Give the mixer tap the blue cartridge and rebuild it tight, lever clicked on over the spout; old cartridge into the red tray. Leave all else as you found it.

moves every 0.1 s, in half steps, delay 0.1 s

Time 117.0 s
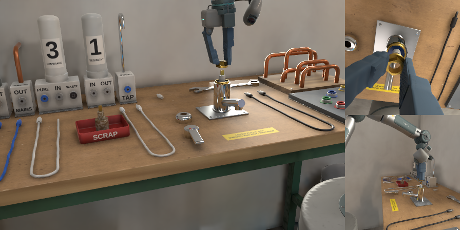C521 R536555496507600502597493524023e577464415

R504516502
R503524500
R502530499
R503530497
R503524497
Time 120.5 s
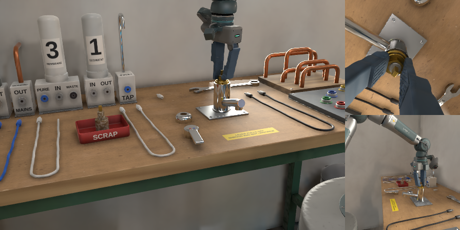C521 R532566498497600506458494590023e577465417

R515502503503614497500
R516502500503608497500
R514502499502600499500
R513502497502576499500
R509502498500550497518
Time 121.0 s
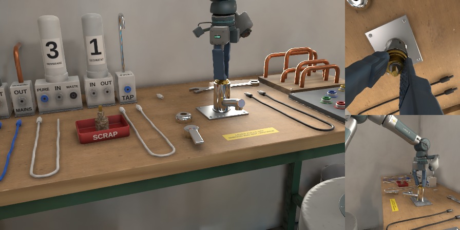C521 R535566498503600505551494586022e576466417

R506502498500526497500
hold
R504502499
hold
hold
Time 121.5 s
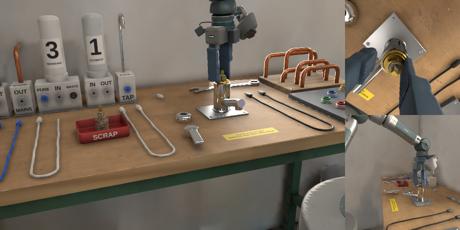C521 R535566498504600505564493576041e576466417

R507500502500498500500
R508498506500492500500
R505498509502470499500
R498496510502444499500
R491496505500418500500
R487496503501398502500
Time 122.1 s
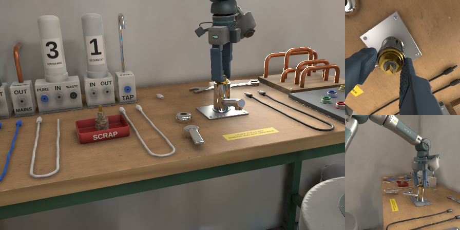C521 R535566500503600507538493592041e576466418

R483496498501390502500
R482496497501386502500
R484498493501386502500
R485498489500386503500
R489496483500386503500
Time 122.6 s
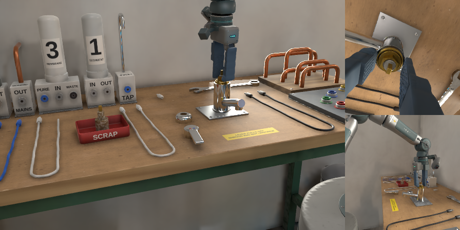C521 R531566499496600507440492580041e576466417

R490496482501386504500
R495498481501386504500
R499498480500388503500
R503496479497388503500
R506496479497386503500
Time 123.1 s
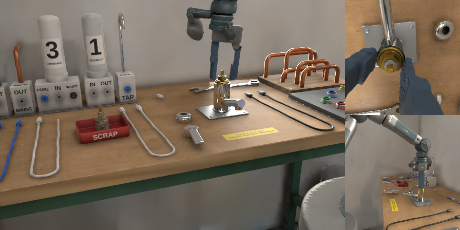C521 R529566495490600499401490487041e577466417

R512498483497386503500
R514498483497386503500
R517498486497386503500
R520496489497388503500
R520498496497392500500
